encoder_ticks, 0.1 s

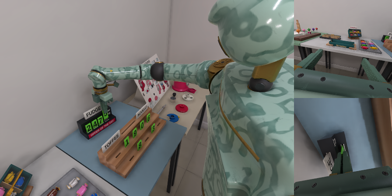R joints 83 41 -66 67 -145 112 107, 628 -344 100, 0 0 -100, -85 52 0, 3. L joints -6 88 -76 121 45 103 107, 277 376 82, 97 -22 -7, -23 -97 -13, 110. Torso joints 202. Base. Camera 298 301 645, 13 -82 -56, -99 -16 0
2991,2515,1297,2807,398,3324,3261,3,1975,3049,1187,3423,2564,3219,3262,110,202,0,0,2048

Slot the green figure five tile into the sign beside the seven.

2986,2511,1297,2806,394,3316,3266,0,1975,3049,1187,3423,2564,3219,3262,110,202,0,0,2048
